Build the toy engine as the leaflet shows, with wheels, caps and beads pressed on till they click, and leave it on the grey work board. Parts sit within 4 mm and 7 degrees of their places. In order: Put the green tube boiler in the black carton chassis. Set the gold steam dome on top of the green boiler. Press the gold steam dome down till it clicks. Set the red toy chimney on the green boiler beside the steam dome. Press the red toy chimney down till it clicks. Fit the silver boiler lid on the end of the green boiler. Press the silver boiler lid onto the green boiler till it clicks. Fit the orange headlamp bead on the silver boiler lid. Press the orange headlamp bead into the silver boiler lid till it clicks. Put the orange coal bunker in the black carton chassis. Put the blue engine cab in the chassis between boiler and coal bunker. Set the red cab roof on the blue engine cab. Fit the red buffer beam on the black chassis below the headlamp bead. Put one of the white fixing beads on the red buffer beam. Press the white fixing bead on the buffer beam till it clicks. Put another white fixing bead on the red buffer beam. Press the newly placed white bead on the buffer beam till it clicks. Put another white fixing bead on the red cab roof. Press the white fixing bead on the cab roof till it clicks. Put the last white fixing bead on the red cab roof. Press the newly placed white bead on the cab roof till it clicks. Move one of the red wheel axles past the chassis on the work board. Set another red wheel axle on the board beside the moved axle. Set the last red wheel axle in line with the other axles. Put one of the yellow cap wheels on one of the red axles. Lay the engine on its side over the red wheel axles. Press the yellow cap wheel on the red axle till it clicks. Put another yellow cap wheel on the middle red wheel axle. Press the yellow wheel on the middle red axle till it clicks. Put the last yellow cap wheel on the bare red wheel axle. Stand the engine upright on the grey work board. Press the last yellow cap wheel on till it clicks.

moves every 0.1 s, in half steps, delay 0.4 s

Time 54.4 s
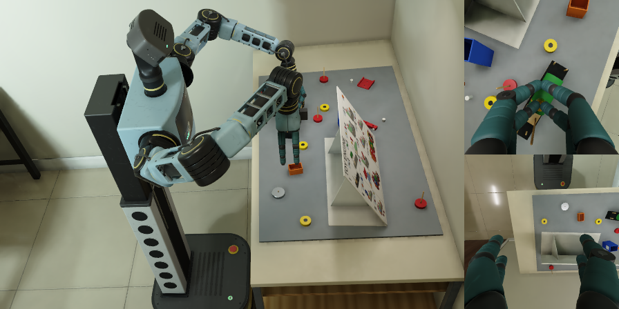C546 R508749498500600500506500600112t519434631i519566631m481566631r481434631e459698441 L521825623512593466405501470000t519506632i519494632m481490631r481505628e445747660

hold
L502520501
L500508503
L501484506497496500500t500497498i500505497
L497458510497490500500
L489430522498474499500t500504500i500498499m500500499r500503502
L474412535498458499500t500515501i500486501m500489501r500513502
L459420554500444500500t500521501i500478501m500483501r500519502
